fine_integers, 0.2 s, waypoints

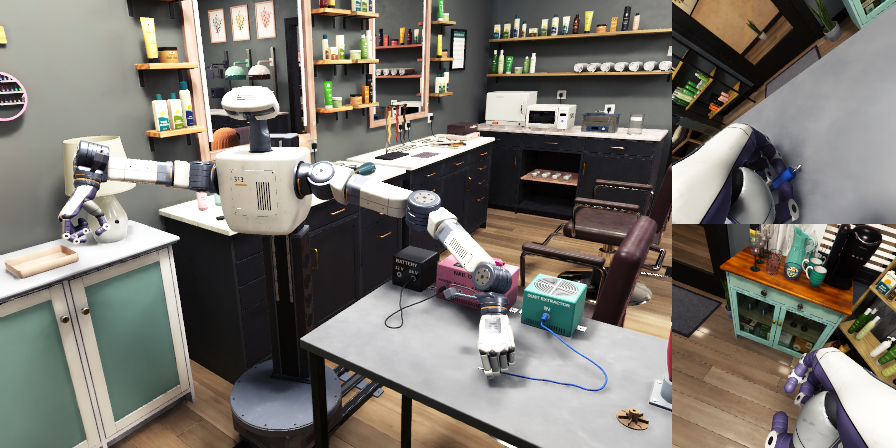R 600 -220 302, 1 40 -92, 89 -42 -17, 12, tips 18 28 106, 18 67 108, 6 43 74, -10 40 66, -21 39 59. L 505 747 -3, 2 16 -99, -100 7 -1, 1, tips 18 -34 107, 18 -58 108, 6 -43 74, -10 -40 66, -21 -39 59. Camera 1487 656 693, -91 -26 -32, -26 97 -3
60015,-21993,30248,-23689,-14518,-3175,1238,1756,2751,10621,1783,6664,10754,645,4315,7383,-988,4011,6578,-2132,3878,5941,50479,74700,-319,-20527,22075,1609,147,1754,-3420,10657,1843,-5786,10756,648,-4347,7366,-983,-4033,6583,-2142,-3907,5924

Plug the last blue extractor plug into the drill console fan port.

60042,-21942,30255,-23703,-14506,-3172,1252,1758,2718,10590,1785,6658,10758,645,4365,7332,-992,4018,6569,-2103,3885,5904,50430,74754,-504,-20525,22099,1644,0,1954,-4720,9957,2143,-4586,10056,647,-4348,7079,-983,-4031,6295,-2042,-3907,5624
